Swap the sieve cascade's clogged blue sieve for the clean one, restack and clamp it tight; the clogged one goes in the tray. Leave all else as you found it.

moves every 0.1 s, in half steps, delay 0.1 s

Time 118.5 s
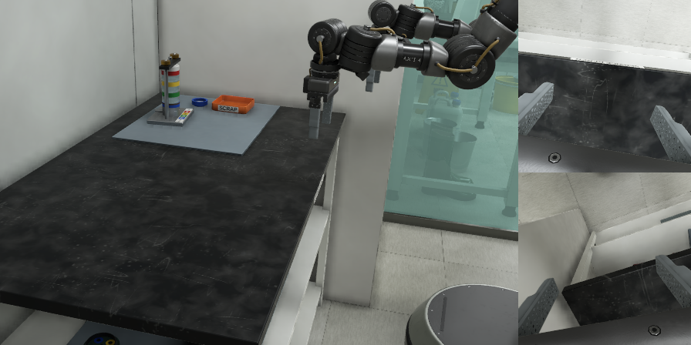C523 R592609677500600500466500406110e669567673 L542609569500600500466500406110e616563559

hold
B502500503
B506500510
B512500521
L497502499 B519501532
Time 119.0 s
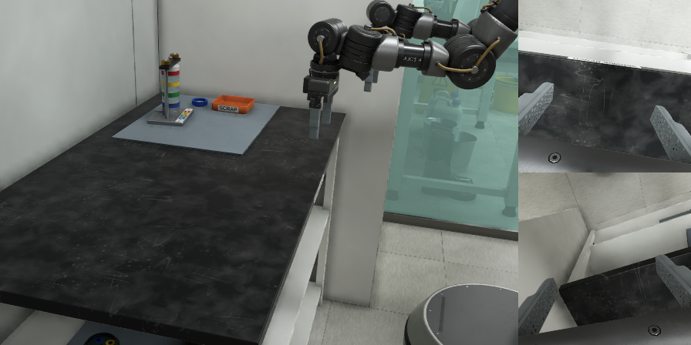C523 R588609674500600500469500405110e664567672 L541609565500600500469500405110e615563557

R495502497 B525501542
L497504497 B530501550
B534502557
R498500498 L500500498 B538502564
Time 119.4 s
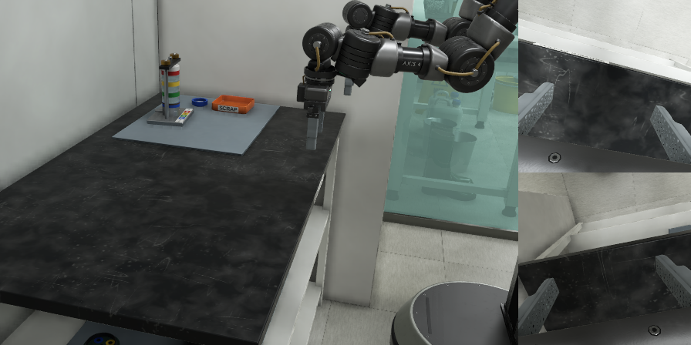C523 R566609660500600500483500401110e642567670 L536609545500600500483500401110e611563548

B542503569
B545503574
B546503577
L500502498 B547503578
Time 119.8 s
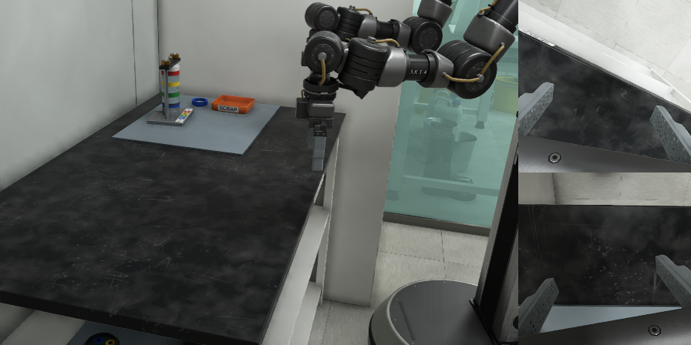C523 R541609637500600500503500400110e618567663 L534609518500600500503500400110e608563538

B546504578
B545504577
L502500498 B544503572
B542503567
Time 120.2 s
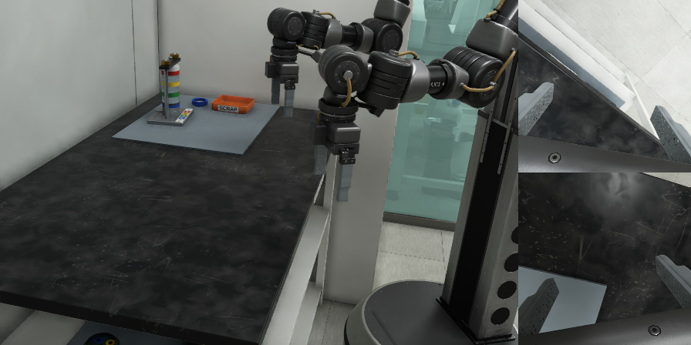C523 R516609598500600500529500404110e579567641 L541609482500600500529500404110e606563519

B539503564
B534502556
B530502548
B524502540
